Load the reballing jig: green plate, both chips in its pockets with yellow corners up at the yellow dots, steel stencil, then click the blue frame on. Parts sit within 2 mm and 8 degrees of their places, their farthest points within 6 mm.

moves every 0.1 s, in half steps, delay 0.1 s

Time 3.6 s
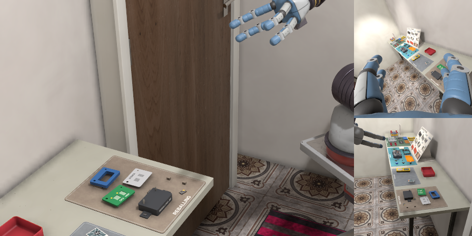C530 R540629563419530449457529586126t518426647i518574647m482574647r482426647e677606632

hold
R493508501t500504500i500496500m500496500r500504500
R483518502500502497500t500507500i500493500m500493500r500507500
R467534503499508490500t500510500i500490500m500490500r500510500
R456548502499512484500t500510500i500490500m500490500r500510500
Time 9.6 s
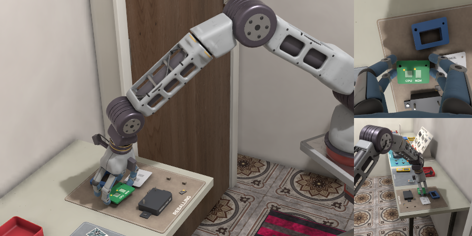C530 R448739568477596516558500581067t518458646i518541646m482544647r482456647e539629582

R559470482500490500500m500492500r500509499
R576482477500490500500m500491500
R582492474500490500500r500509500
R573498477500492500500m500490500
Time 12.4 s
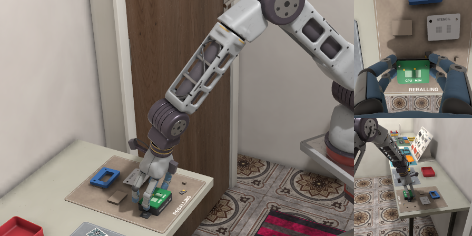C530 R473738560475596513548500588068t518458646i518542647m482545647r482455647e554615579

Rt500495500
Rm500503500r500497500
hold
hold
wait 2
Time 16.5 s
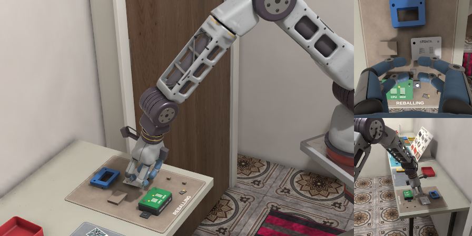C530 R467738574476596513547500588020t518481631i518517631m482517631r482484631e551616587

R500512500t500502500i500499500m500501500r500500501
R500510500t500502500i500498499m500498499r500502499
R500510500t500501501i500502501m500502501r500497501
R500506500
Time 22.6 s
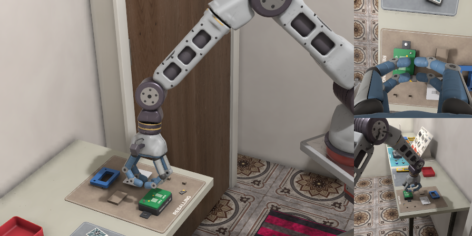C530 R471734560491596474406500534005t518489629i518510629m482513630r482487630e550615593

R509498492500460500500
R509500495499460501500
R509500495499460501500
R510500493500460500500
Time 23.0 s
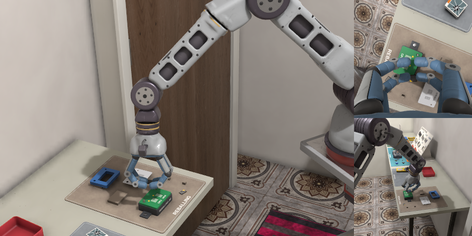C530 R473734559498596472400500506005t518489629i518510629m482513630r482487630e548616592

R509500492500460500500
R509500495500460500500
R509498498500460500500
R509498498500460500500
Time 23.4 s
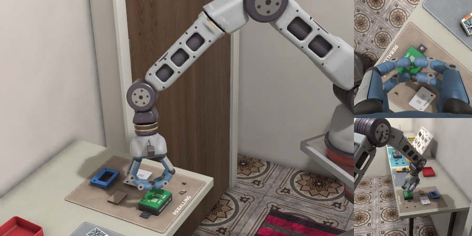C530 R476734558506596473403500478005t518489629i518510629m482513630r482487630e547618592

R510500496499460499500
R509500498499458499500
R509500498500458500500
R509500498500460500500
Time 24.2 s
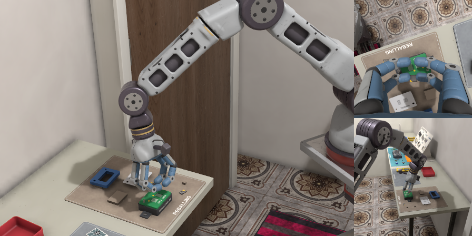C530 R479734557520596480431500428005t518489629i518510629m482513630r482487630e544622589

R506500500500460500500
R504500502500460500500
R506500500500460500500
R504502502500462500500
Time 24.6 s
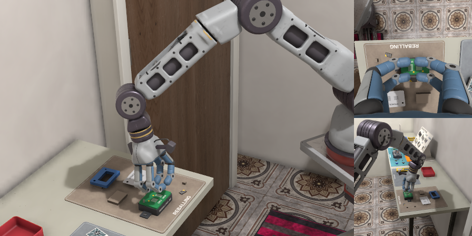C530 R481734558525596487454500411005t518489629i518510629m482513630r482487630e543623587

R503500500500476500500
hold
hold
R500500500500500500500
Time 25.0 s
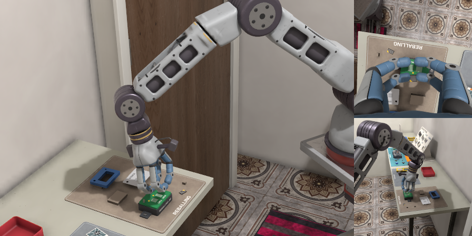C530 R481734558526596491467500406005t518489629i518510629m482513630r482487630e542624586

R500500500500498500500
R501502501500484500500
R504502502500468500500
R504502502500460500500
R501500501500460500500
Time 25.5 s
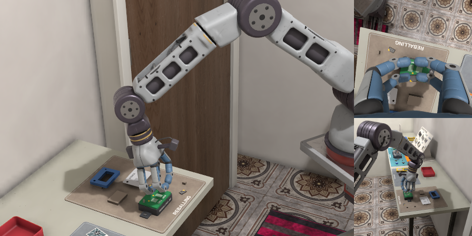C530 R482734558527596494478500402005t518489629i518510629m482513630r482487630e542625585

R501502501500460500500
R501502501500460500500
R501502501500460500500
R500502503500460500500
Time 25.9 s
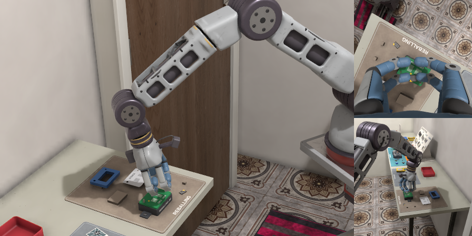C530 R482734559528596502506500400005t518489629i518510629m482513630r482487630e542626583

R499502501500460500500
R499504501500460500500
R500504500500460500500
R499504501499458501500
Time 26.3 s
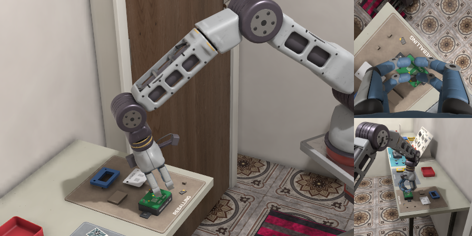C530 R482735559527596510534500406005t518489629i518510629m482513630r482487630e542627580

R497504503499458501500
R496504501500460500500
R496506501501460501500
R496508501501460501500
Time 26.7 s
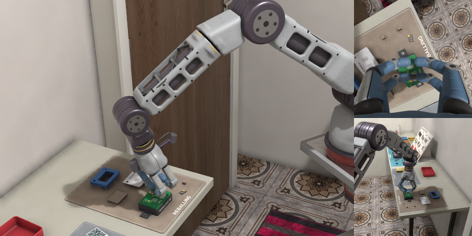C530 R481735560523596516560500420005t518489629i518510629m482513630r482487630e543627579

R497508503500460500500
R494510503500462500500
R494510503500466500500
R494510503500470500500
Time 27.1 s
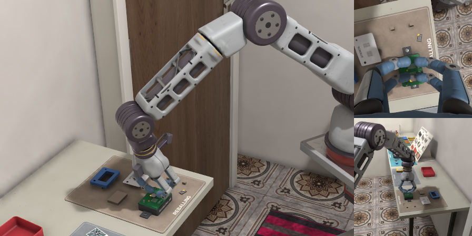C530 R480737560517596522580500440005t518489629i518510629m482513630r482487630e543627577

R499508501500482500500
hold
R500500500
hold
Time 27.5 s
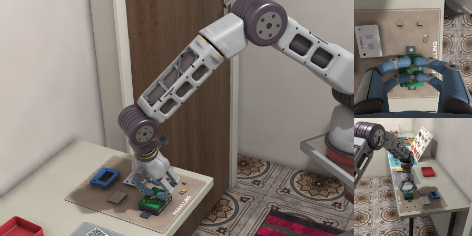C530 R479739561514596525588500452005t518489629i518510629m482513630r482487630e544627576

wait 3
R500504500
R501506501
R501508501
R501506501
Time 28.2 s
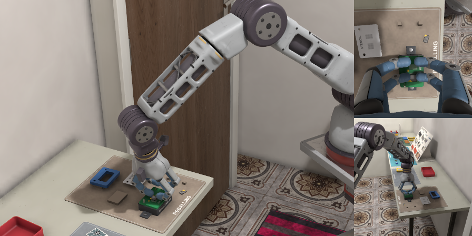C530 R479739561514596525588500452005t518489629i518510629m482513630r482487630e543627576

hold
R500502500
Rt500499500i500501500m500498499r500502499
Rt500496501i500504501m500501500r500499500
Rt500495502i500506502m500503501r500497501
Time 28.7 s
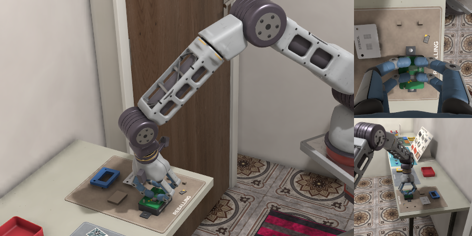C530 R479740561514596525587500452006t518489629i518510629m482513630r482487630e543627576

hold
hold
Rr500499500
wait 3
R503488503500502500500t500502499i500499499m500499499r500501499
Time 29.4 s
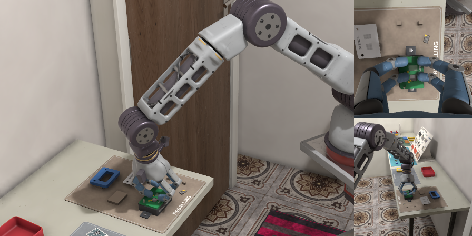C530 R479740561514596525587500452016t518484631i518516631m482516631r482484631e543627576

R510476508500504500500t500504498i500496498m500496498r500504498
R529474520500512500500t500501500i500499500m500499500r500501500
R547484533500520500500t500502499i500497499m500497499r500503499
R562492544500526500500i500497499m500497499r500503499
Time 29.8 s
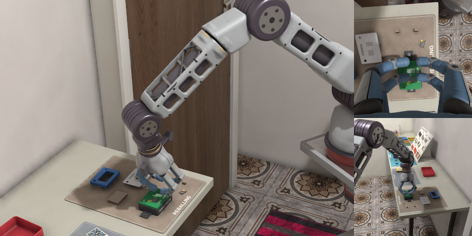C530 R483736564515596524585500447012t518486630i518514630m482514630r482486630e545624577

R568500549500530500500t500499501i500500501m500500501r500500501
R564512544500528500500t500499501
R552522536500524500500
R530528521500516500500
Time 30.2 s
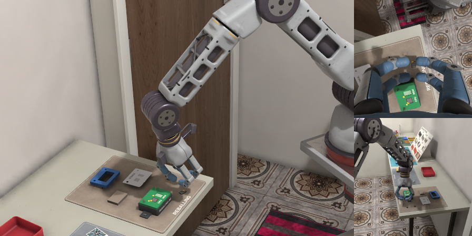C530 R496737573519596520573500431011t518486630i518513630m482514630r482487630e552616583

R514526509500510500500i500501500
R503518500
hold
R500500500
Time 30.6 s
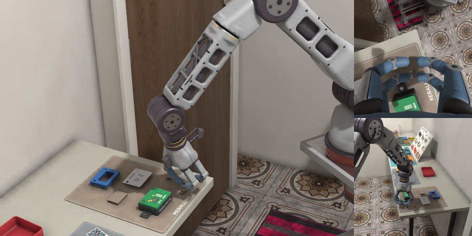C530 R499742575520596519568500427012t518486630i518514631m482514631r482486631e551616585

hold
R500500500
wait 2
R500508500
R499514501
R499520501
R499520501
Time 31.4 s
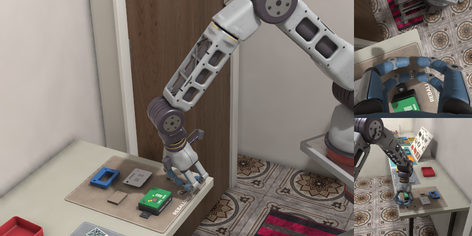C530 R499743575520596519568500427012t518486630i518514631m482514631r482486631e550617584

R499518501
R499512501t500502500i500498500m500498500r500502500
hold
Rt500502499i500496498m500496498r500504498
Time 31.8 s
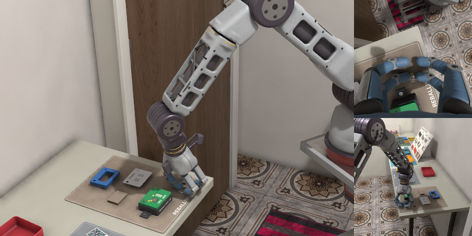C530 R499747575520596519568500427012t518486630i518514631m482514631r482486630e548618584

Rt500502499i500496498m500496498r500504498
R500502500t500502499m500496498
Rr500503499
hold
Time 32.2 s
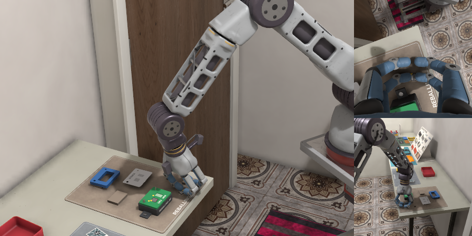C530 R499747575520596519568500427004t518489629i518510629m482512630r482488630e548618584

R500498500
R500494500
R500492500
R500490500
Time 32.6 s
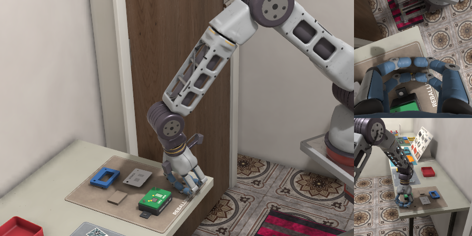C530 R499746575520596519568500427004t518490629i518509629m482511630r482488630e549618584

R500490500
R500490500
hold
hold
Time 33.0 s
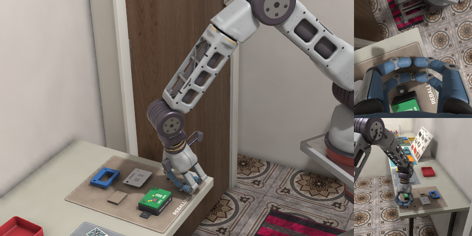C530 R499744575520596519568500427004t518490629i518509629m482511630r482488630e550617584

hold
R501492499500502500500
R500484497500508500500
R502482496500520500500
R502488496500532500500
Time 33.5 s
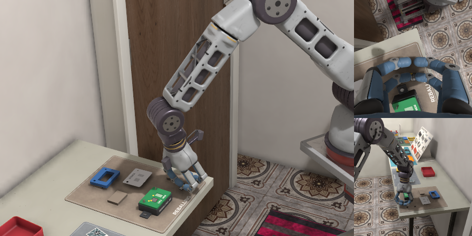C530 R499743575520596518567500426004t518490629i518509629m482511630r482488630e550616585

R502492493500538500500
R502492493501540499500
R500492492501540499500
R499494493500540500500
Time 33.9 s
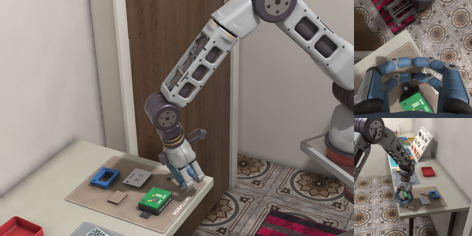C530 R499741573524596513546501411004t518490629i518509629m482511630r482488630e550616586

R498494491500540500500
R498494491499540499500
R498494489499540499500
R496496490500540500500
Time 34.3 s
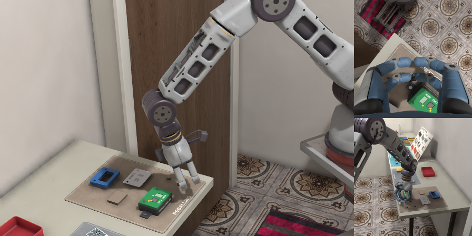C530 R499739571527596506520500402004t518490629i518509629m482511630r482488630e550616588

R495496488500540500500
R493496490500540500500
R493496490500540500500
R495496491500540500500
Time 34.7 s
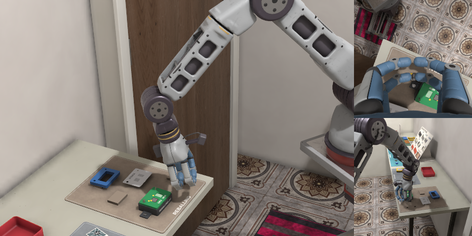C530 R498738569528596498491500400004t518490629i518509629m482511630r482488630e550616589

R495498491500540500500
R493498490500540500500
R491498490500538500500
R491498490500538500500
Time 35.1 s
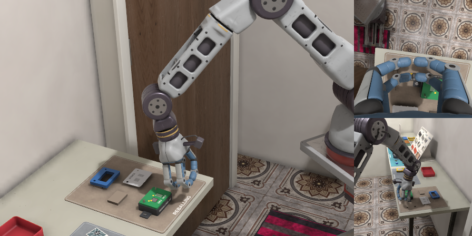C530 R497738567526596491467500406004t518490629i518509629m482511630r482488630e550615590

R492498491500540500500
R492498491500540500500
R489498491500540500500
R489498491500540500500
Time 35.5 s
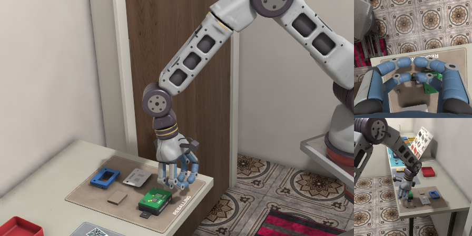C530 R495737564522596483439500421004t518490629i518509629m482511630r482488630e550615591

R490498492500540500500
R490500492500540500500
R489500494500540500500
R489500494500540500500
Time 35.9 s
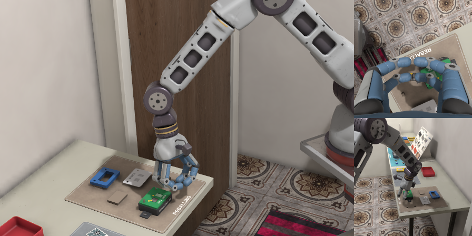C530 R493737562517596478419500441004t518490629i518509629m482511630r482488630e551614592

R487498495500540500500
R489500494500538500500
R487498495500538500500
R489500494501540499500
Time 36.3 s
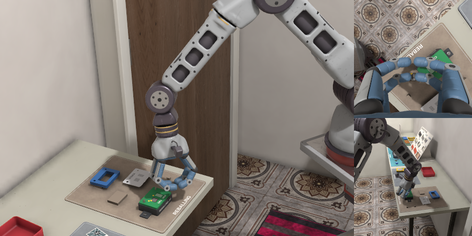C530 R490737561510596474406500466004t518490629i518509629m482511630r482488630e552613593

R489500497500540500500
R489500497500540500500
R487500498500540500500
R489500497500540500500
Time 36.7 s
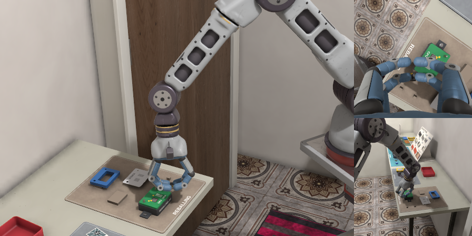C530 R488737560502596472400501494004t518490629i518509629m482511630r482488630e553612593

R489500497500540500500
R487500498500540500500
R487500498500538500500
R489500499501538501500
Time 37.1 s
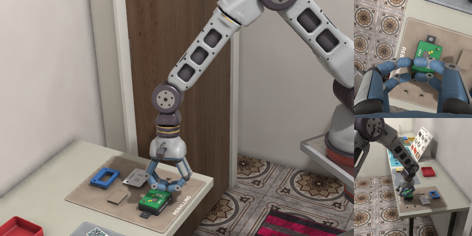C530 R485737560495596473403501523004t518490629i518509629m482511630r482488630e554611592

R489500499501540501500
R489500499500540500500
R490500501500540500500
R490500501500540500500
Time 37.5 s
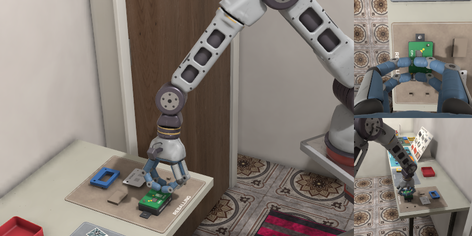C530 R482737559487596475413501549004t518490629i518509629m482511630r482488630e556610592

R490500501500540500500
R490500501501540499500
R490500501501540499500
R490500501500536500500
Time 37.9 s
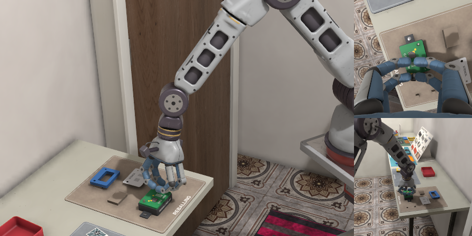C530 R480737560481596480430501571004t518490629i518509629m482511630r482488630e556610590

R494500503500524500500
hold
R500500500
hold
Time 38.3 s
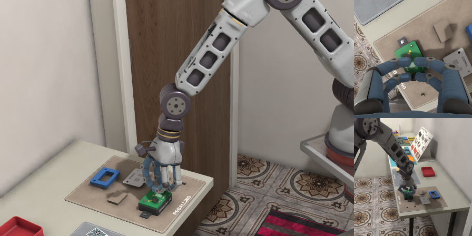C530 R479737560478596484444501583004t518490629i518509629m482511630r482488630e557610589

R500500500500502500500
R496500501500516500500
R494500503500530500500
R491502502500538500500
R491500502500540500500
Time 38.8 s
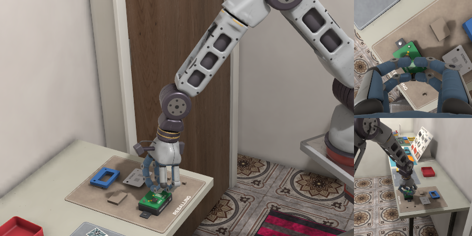C530 R478737560476596486453501588004t518490629i518509629m482511630r482488630e557610589

R493500501500540500500
R494500503500540500500
R493500504500540500500
R491500502501540501500
